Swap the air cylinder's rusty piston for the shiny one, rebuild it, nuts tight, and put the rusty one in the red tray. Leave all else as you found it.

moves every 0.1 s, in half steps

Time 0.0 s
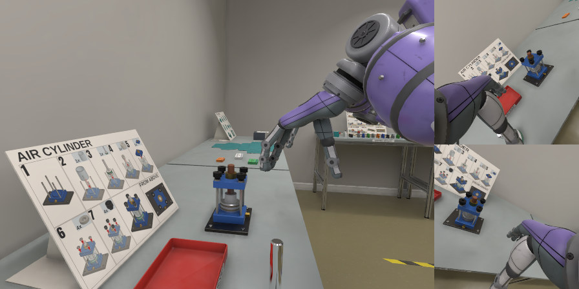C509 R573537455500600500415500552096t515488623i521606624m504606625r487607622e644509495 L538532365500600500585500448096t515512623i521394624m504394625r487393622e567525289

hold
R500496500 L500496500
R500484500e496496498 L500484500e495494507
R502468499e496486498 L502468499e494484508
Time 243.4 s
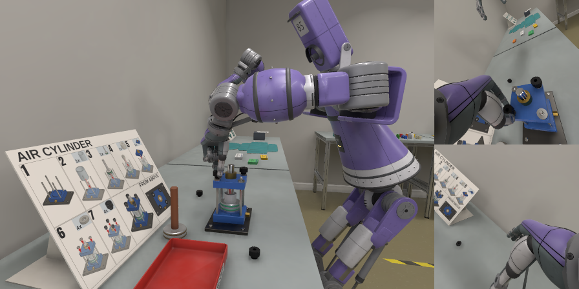C509 R509507527500600500400500503096t515488623i521606624m504606625r487607622e554484596 L501551429500600500531500405009t516470624i515437625m506455562r489457555e576495389

L500502500500616500500
L500502500500616500500
L500502500497616500500t499490497e409496593
L500502500497614500500
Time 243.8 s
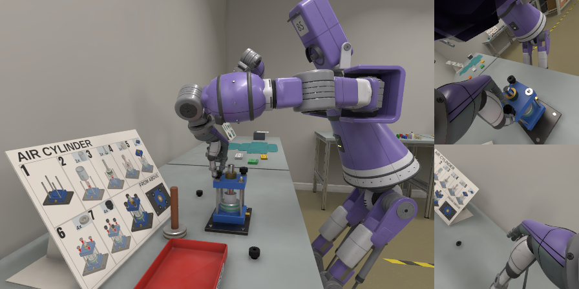C509 R509507527500600500400500503096t515488623i521606624m504606625r487607622e554484596 L501551429500600501439501421009t516470624i515437625m506455562r489457555e556497405

L499500498496618501500
L499500498496606501500e453488571
L498500501497582500500e474472549
L499500498497552500500
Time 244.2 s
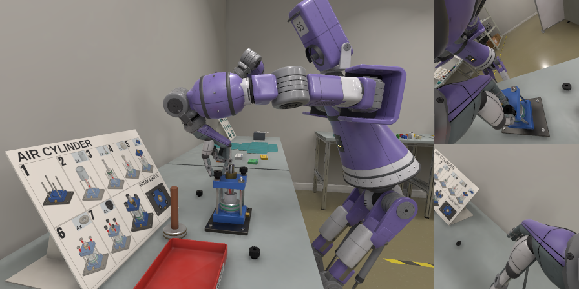C509 R509507527500600500400500503096t515488623i521606624m504606625r487607622e554484596 L501551429500600502402501478009t516470624i515437625m506455562r489457555e546494420

L499500498496524501500
hold
hold
hold
hold
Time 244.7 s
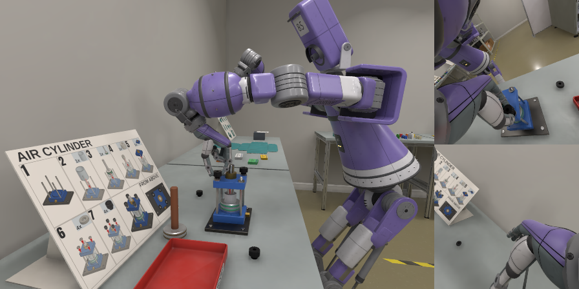C509 R509507527500600500400500503096t515488623i521606624m504606625r487607622e554484596 L501551429500600500401500484009t516470624i515437625m506455562r489457555e546493421

hold
L497500500
hold
hold
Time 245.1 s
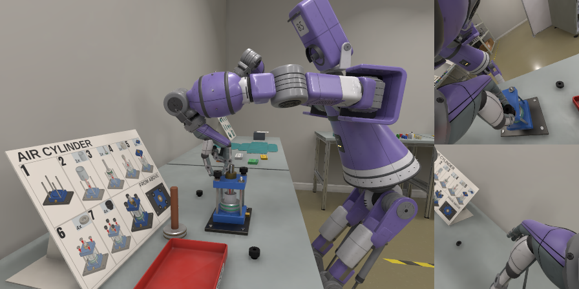C509 R509507527500600500400500503096t515488623i521606624m504606625r487607622e554484596 L501551429500600500401500484009t516470624i515437625m506455562r489457555e545493422

L499500498500498500500t499492498i501509497
L499500498500492500500t500497499i501503499
L499498498500476500500t500501500i500499500
L499496498500454500500
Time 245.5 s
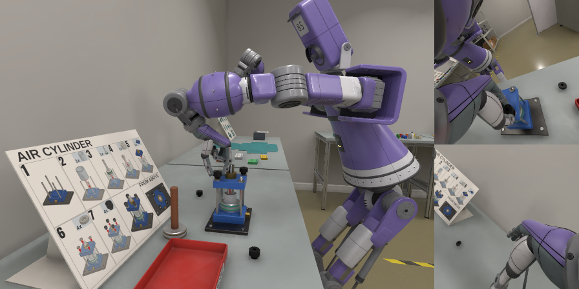C509 R509507528500600500400500503096t515488623i521606624m504606625r487607622e554484596 L500551429500600500403500476011t515470624i515435625m506455562r489457555e546494421

L500494500500424500500t501502500i500499500e521496463
L500494500500398500500t501503500i500499500
L500494500500386500500t500504500i500498500
L502498499501386502500t500502500e576490404
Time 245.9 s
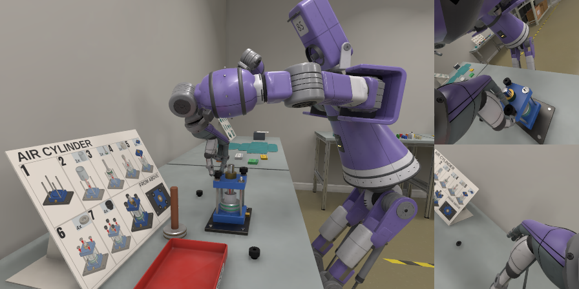C509 R509507528500600500400500503096t515488623i521606624m504606625r487607622e554484596 L500550429500600499441499419015t516474624i515433626m506455562r489457555e554493409

L502498499501384502500t500501500m500501502r500501502
L502498499503386500500m500501505r500501505
L500500500501388502500t500501500m500501507r501502506
L501500502501390502500m500502505r501501506e586490443
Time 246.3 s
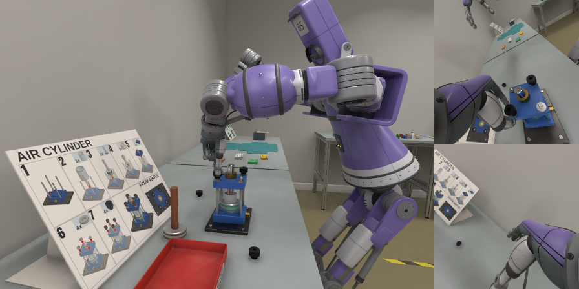C509 R509507527500600500400500503096t515488623i521606624m504606625r487607622e554484596 L500550429501600499513499401016t516475624i515431626m506456566r489458559e573492391

L501498502503404503500m500502504r500501505
L501498502503416503500m500501503
L501502502501420502500r500500502
L501500502501424502500m500499502
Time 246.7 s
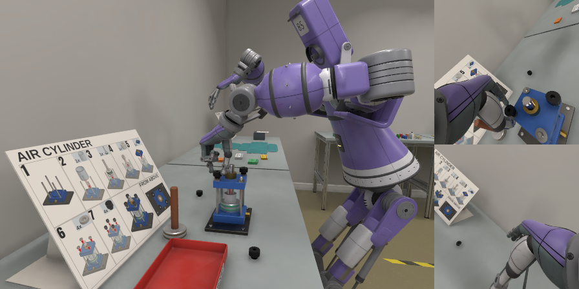C509 R509507527500600500400500503096t515488623i521606624m504606625r487607622e554483596 L500550429501600500580499439016t515475624i515431626m506458572r490460565e585490384

L501500502500426500500
Re502500499 L500500503500426500500e502512499
L498500501500418500500m500499502
L499500498500410500500
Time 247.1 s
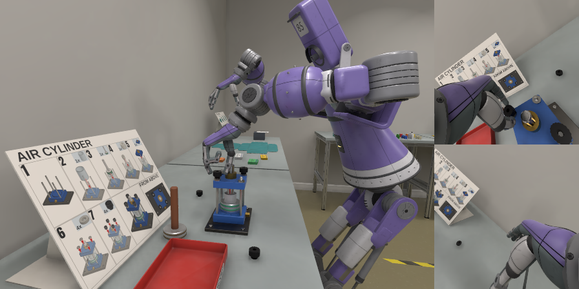C509 R509507527500600500400500503096t515488623i521606624m504606625r487607622e554484596 L501550429501600500599499484016t515475624i515431626m506457573r490460566e586491384

L497496500498404501500
L498500501498394501500
L498500501500388500500e416482553
L499502498499386498500
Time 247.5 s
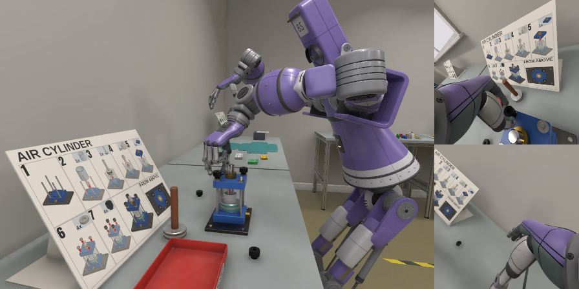C509 R509507527500600500400500503096t515488623i521606624m504606625r487607622e554484596 L500550429499600501576500565016t515475624i515431626m506457574r490460566e572489391

L499500498497384497500
L501500502497382497500e423498573
L503504503497386497500e434480577
L501506502499388498500e444472576
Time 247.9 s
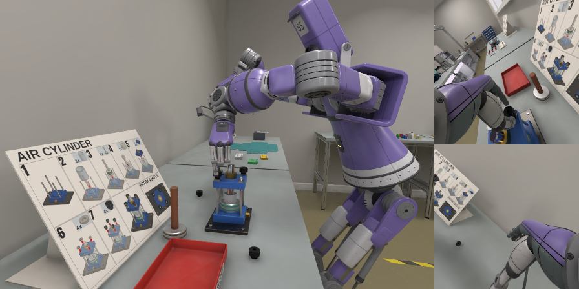C509 R509506527500600500400500503096t515488623i521606624m504606625r487607622e554483596 L500550429499600501509499600017t515475624i515431626m506457574r490460566e556487407

L500506500499398498500e454478569
L498504501499418498500
L498500501500448500500e483500529
L500502500502476499500
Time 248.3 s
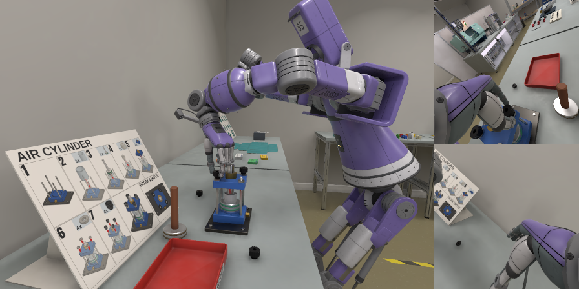C509 R509507528500600500400500503096t515488623i521606624m504606625r487607622e554483596 L500552429500600500441500581017t515475624i515431626m506457574r490460566e549485418

L500500500
hold
hold
Lt500496500i500506499
hold
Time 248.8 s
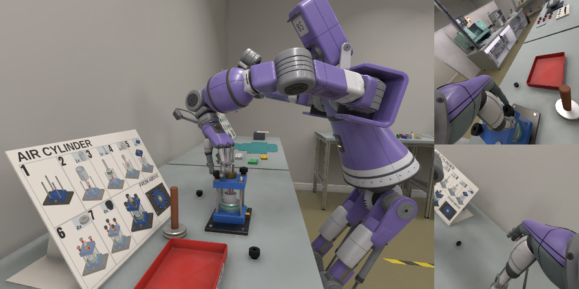C509 R509507527500600500400500503096t515488623i521606624m504606625r487607622e554483596 L500552429500600500439500579015t516474624i515433626m506457574r490460566e548484418

Lt500496500i500505500
Lt500497500i500499500
Lt500499500
Lt500497499i501506498m500500499
Lt500496499i501509498m500500497r500500497
Li501506499
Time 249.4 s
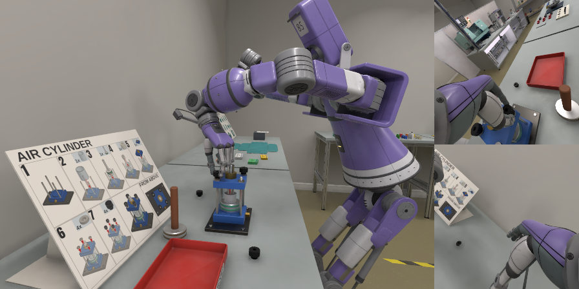C509 R509507527500600500400500503096t515488623i521606624m504606625r487607622e554483596 L500552429500600500439500580010t516471624i516435625m506456573r490459565e548485418

L501500502500510500500i500505499m500500497r500500497
L501500502500532500500t500496499m500500497r500500497
L500500500500562500500i500506499m500500497
L500500500500590500500t499495499m500500497r500499498
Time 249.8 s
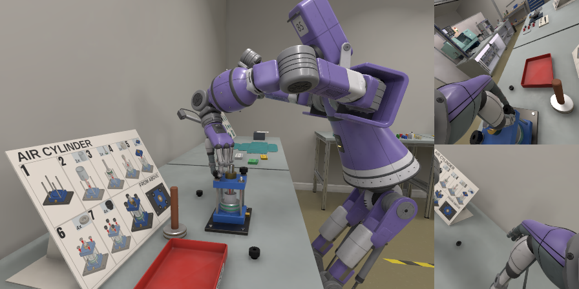C509 R509507527500600500400500503096t515488623i521606624m504606625r487607622e554483596 L500552429500600500461500592010t517471624i515436625m507456569r490459561e550483415

L500500500500608500500t498494498i501507498m500500497r500499498e545478445
Re499502498 L500500500501612502500t498493498i501508498m500500497r500499498
L502500499501614502500t498491498m500500497r500499498e567494428
L503500500500616500500t499490498i502508498r500499498e576516423
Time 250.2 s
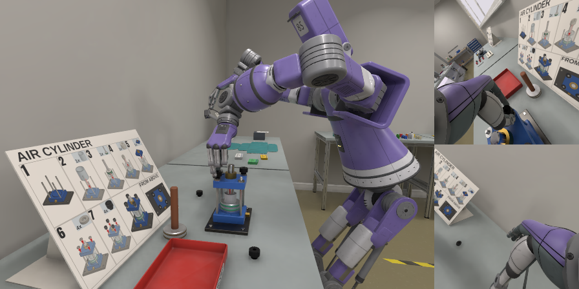C509 R509507528500600500400500503096t515488623i521606624m504606625r487607622e554484596 L500552429500600500542500591009t517471624i515437625m507456565r490458558e562480402

L503500500500616500500t499489497i502509497m500499498r500499498
L503500497500614500500i501509497
L502500496501610502500m500499499
L502500496501602502500e570518462
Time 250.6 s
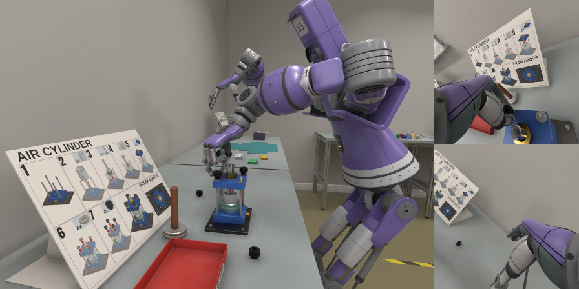C509 R509507528500600500400500503096t515488623i521606624m504606625r487607622e554484596 L500552430501600499596500528009t517470624i515437625m507455563r490457556e579486388

L500500494503592500500
L499500496502584499500t497491497
L498500494501576502500
L498500494501574502500
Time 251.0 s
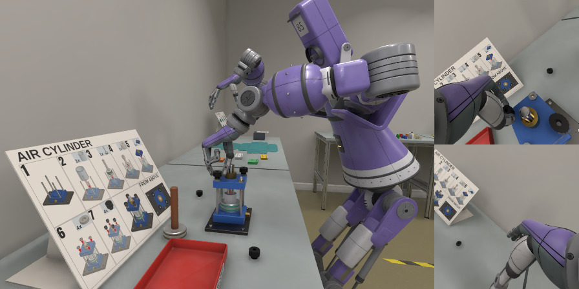C509 R509507528500600500400500503096t515488623i521606624m504606625r487607622e554484596 L501552430501600499593499464009t517470624i515437625m507455563r490457556e586488384

L498500494501574502500
L496500495501576502500
L495500494502580499500
Re498500501 L495500494502592499500e446554526
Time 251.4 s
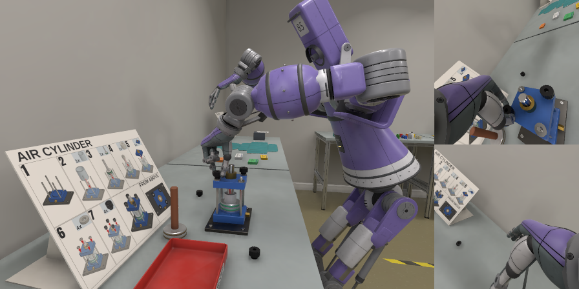C509 R510507528500600500400500503096t515488623i521606624m504606625r487607622e554484596 L501552430500600499558499418009t517470624i515437625m507455563r490457556e581491386

L495500497500604500500
L496500495502618499500t495491498
L493500498502618499500
L494500500500614500500e405498589
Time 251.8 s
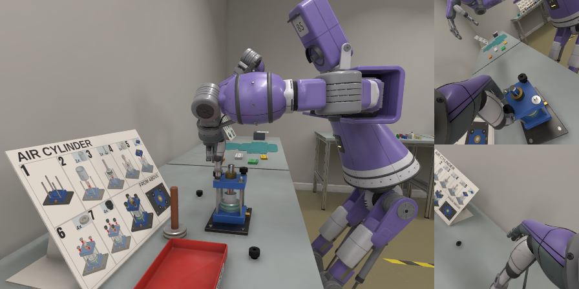C509 R510507527500600500400500503096t515488623i521606624m504606625r487607622e554484596 L501552429500600500478500402009t518469624i515436625m507455563r490457556e563499398

L496500501500612500500
L494500502500612500500i502511497e423492597
L495500504499612498500
L495498504499594498500e463476567
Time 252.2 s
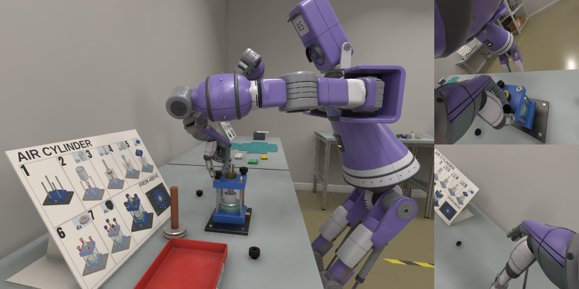C509 R509507527500600500400500503096t515488623i521606624m504606625r487607622e554483596 L501552429499600501413500451009t516469624i516436625m507455563r490457556e548497416

L495498504499572498500
L498500504497540500500e492480521
L498500504
L498498504500502500500
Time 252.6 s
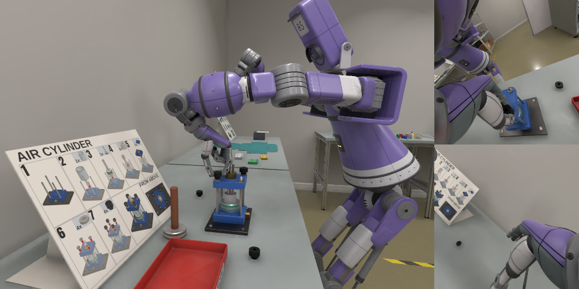C509 R509507527500600500400500503096t515488623i521606624m504606625r487607622e554483596 L501552429500600500401500484009t516470624i516436625m507455563r490457556e545493422

hold
L500500500500500500500
hold
hold
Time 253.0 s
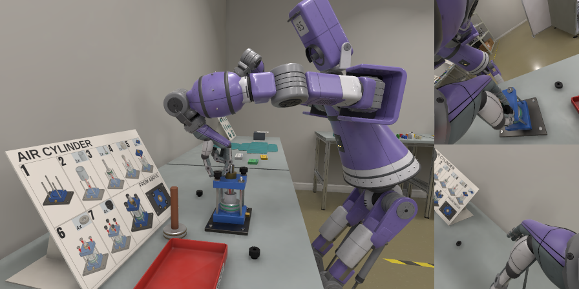C509 R509507527500600500400500503096t515488623i521606624m504606625r487607622e554483596 L501552428500600500401500484009t515470624i516437625m507455563r490457556e545493421

Lt499491497
L500500500
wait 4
L498500504500498500500t500495499i500506499
L497498505500494500500t500499500i500501500
L497496505501476502500t500501500i500499500
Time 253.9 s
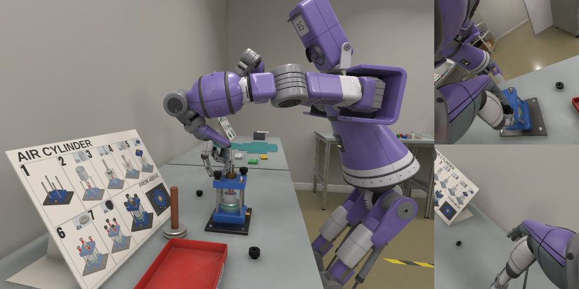C509 R509507527500600500400500503096t515488623i521606624m504606625r487607622e554483596 L501552428500600499401500483010t515470624i515436625m507455563r490457556e545493422

L498496504501454502500t500502500i501499500
L500494503500424500500t499502500i500499500
L500492500500398500500t500502500e541494435
L500494497501386502500t500502500i500499499e561490412
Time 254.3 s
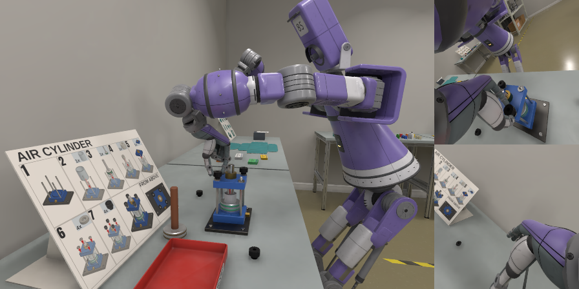C509 R509507528500600500400500503096t515488623i521606624m504606625r487607622e554483596 L500551429500600499424499435013t514472624i516433626m507455563r490457556e550493413

L502496499503382500500
L502500499503384500500e587492408
L500498500501384502500m500500501r500500501
L501498502501386502500t500501500m500501505r500502505
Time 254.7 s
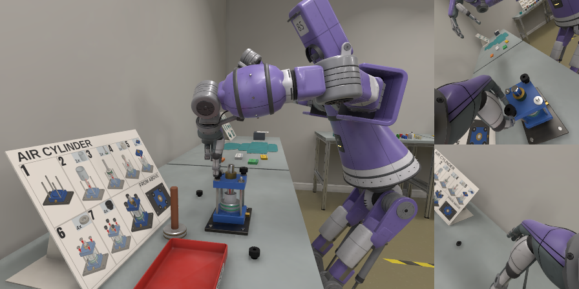C509 R509507527500600500400500503096t515488623i521606624m504606625r487607622e554483596 L500550429500600498503498400015t515474624i516432625m507455563r490457556e568491394

L503500500501392502500i499499500m500502507r500503506
L502500499503402503500i499499501m500501507r500502506e572490458
L500498500503418503500t500501501m499500505r500500505
L501498502501424502500r500500503
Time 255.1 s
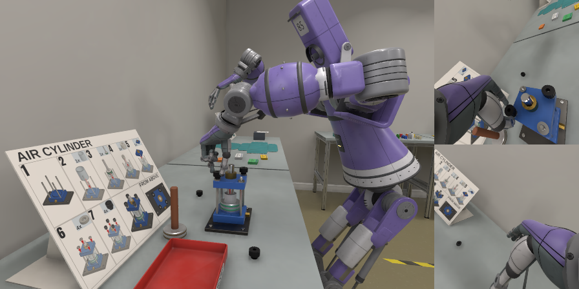C509 R509507527500600500400500503096t515488623i521606624m504606625r487607622e554483596 L500550429500600499569499427016t514475624i515431626m507457572r490460564e583490385

L501500502501424502500t501501500m500500502r500500502
L501500502501426502500m500500502
Re502500499 L501500502501424502500e503514497
L498500501500420500500
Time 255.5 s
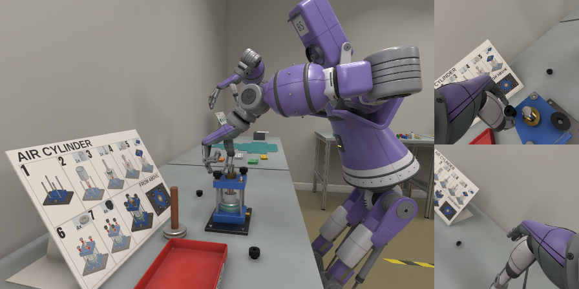C509 R509507527500600500400500503096t515488623i521606624m504606625r487607622e554483596 L501550429500600500597500475017t515476624i515431626m506457574r490460566e587490384

L499500498500412500500
L497496500500404500500
L500502500500394500500
L498502501497386500500
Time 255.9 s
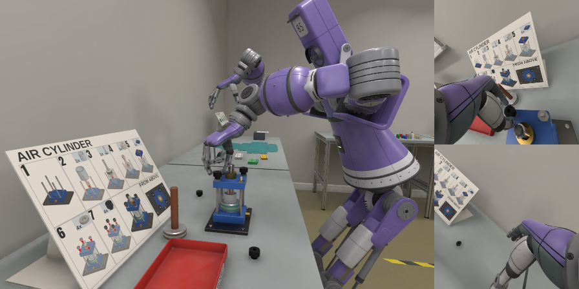C509 R509507527500600500400500503096t515488623i521606624m504606625r487607622e554483596 L501550429500600501594499535017t515476624i515431626m506457574r490460566e577489388

L498500501499382498500
L498500501499382498500e415492570
L500500500499384498500
L501502502497384497500e430490578
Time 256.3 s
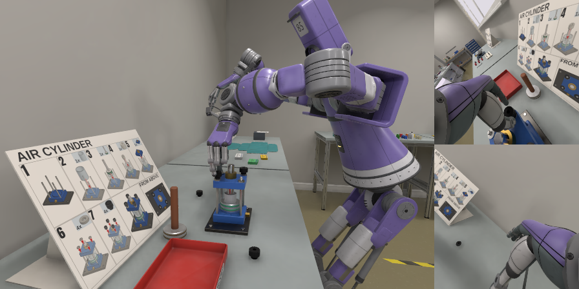C509 R509507527500600500400500503096t515488623i521606624m504606625r487607622e555483596 L500550429499600501523499597017t515476624i515431626m506457574r490460566e560488402

L504510502499384496500e440474580
L501506502499392498500e453476571
L500504500499416498500e468490552
L500502500500444500500
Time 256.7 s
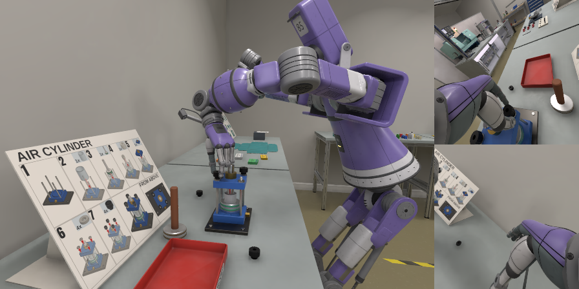C509 R509507528500600500400500503096t515488623i521606624m504606625r487607622e555483596 L501552429500600500449500586017t515476624i515431626m506457574r490460566e549484416

L500500500500474500500
hold
hold
hold
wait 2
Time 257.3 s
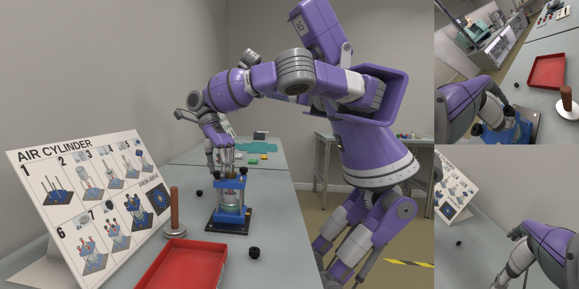C509 R509507527500600500400500503096t515488623i521606624m504606625r487607622e555483596 L501552429500600500439500579017t515476624i515431626m506457574r490460566e548485418

L501500502
hold
hold
Lt500499500i500503499
Lt500496500i500506500
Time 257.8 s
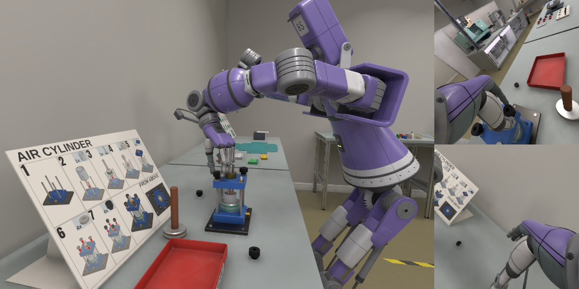C509 R509507527500600500400500503096t515488623i521606624m504606625r487607622e555483596 L501552429500600500439500580016t515475624i515433625m506457574r490460566e548485418

hold
Lt500496500i500505500
Lt500496500i500502499
Lt499500500i500503499
Lt500496499i501507498m500500499r500500499
Lt501492497i502511497m500500497r500500497
L498500501500502500500t501489497i502513496
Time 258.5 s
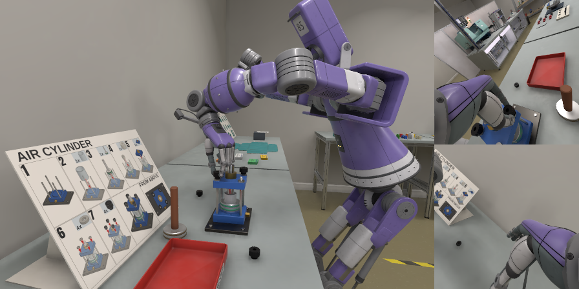C509 R509507527500600500400500503096t515488623i521606624m504606625r487607622e555483596 L501552429500600500439500579009t515471624i515437625m506457573r490460565e549485417

L498500501500520500500m500500497r500500497
L500500500500544500500m500500497r500500497e512484484
L500500500500572500500t501491498i502512497m500500497
L500500500500598500500m500500497r500500497e536478453
